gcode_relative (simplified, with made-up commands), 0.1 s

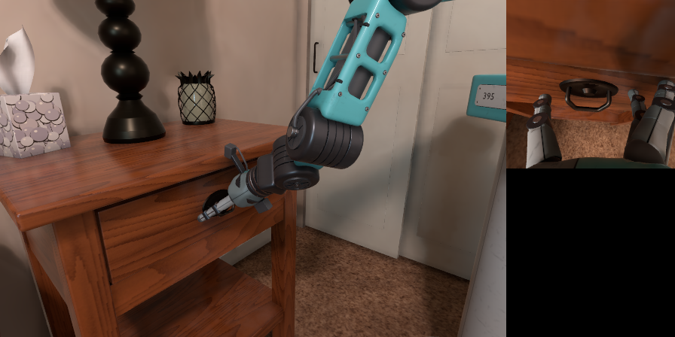R 648 -64 62, 57 -61 -55, -64 -75 17, 106, tips 0 -64 122, 19 86 109, 0 59 124, -19 86 109. Camera 599 528 323, -2 -95 -30, -100 3 -3

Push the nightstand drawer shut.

G91 G1 X-5.5 Y4.6 Z1.0 A0.0 B0.0 C0.0 S105.7
